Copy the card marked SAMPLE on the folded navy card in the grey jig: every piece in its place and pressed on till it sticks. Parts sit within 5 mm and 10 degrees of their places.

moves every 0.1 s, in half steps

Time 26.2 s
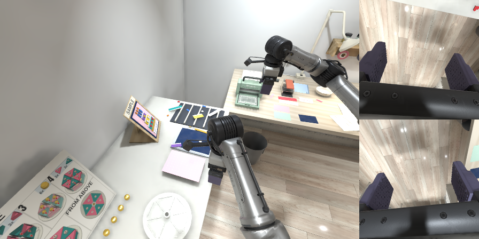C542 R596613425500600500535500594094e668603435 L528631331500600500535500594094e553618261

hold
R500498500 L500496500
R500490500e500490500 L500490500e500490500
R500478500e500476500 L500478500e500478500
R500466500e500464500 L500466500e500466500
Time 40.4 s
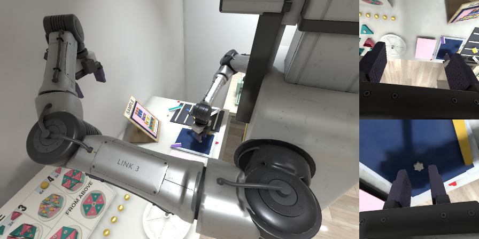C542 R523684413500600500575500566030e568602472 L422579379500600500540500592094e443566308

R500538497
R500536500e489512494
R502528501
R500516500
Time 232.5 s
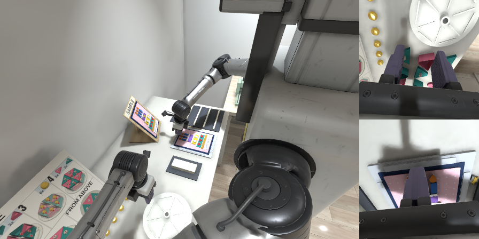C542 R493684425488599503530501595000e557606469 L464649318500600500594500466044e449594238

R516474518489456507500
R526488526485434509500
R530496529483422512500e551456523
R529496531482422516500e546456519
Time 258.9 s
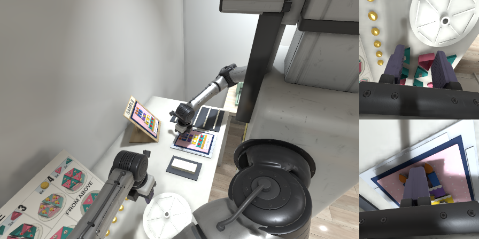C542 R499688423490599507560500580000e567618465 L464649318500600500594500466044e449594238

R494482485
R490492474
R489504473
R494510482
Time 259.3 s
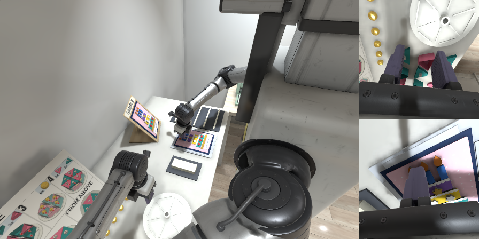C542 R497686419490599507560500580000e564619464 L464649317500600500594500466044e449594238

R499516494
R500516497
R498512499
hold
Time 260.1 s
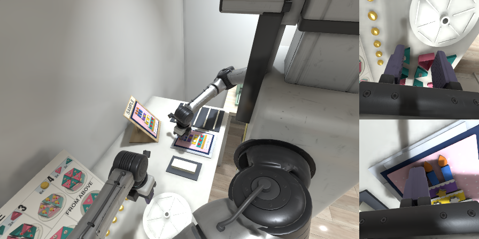C542 R497687418490599507560500580000e564620463 L464649318500600500594500466044e449594238

R507446488499516502540e500482510
R521438468496536502540e501488506
R533434449493558499540
R546424430490578497540
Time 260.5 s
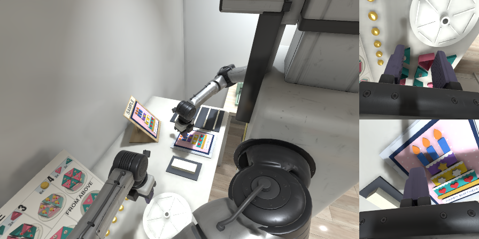C542 R501675412491599507577503563000e564618464 L464649318500600500594500466044e449594238

R551416420489588494540
R551418420489588494540
R546428430491578492540e476530476
R535446446492558494540
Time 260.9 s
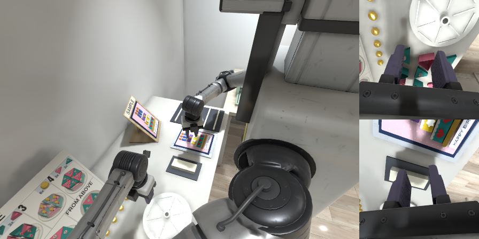C542 R511659397498600502600502509035e561624460 L464649318500600500594500466044e449594238

R522466466495538496540
R510484485497518497540
R502494494498506499540
R500500500
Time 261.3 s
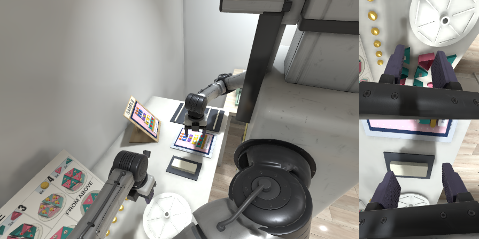C542 R514654392500600500600500491071e559627458 L464649318500600500594500466044e449594238

hold
hold
hold
hold
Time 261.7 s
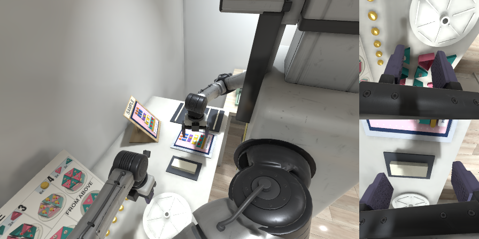C542 R514654392500600500600500492093e559627458 L464649318500600500594500466044e449594238

hold
hold
hold
hold
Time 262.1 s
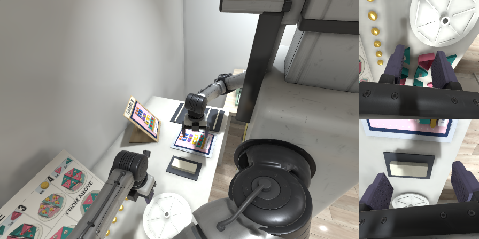C542 R514654392500600500600500492093e559627458 L464649318500600500594500466044e449594238

hold
hold
hold
hold
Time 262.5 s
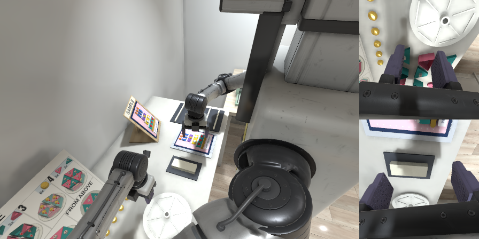C542 R514654392500600500600500492093e559627458 L464649318500600500594500466044e449594238

done
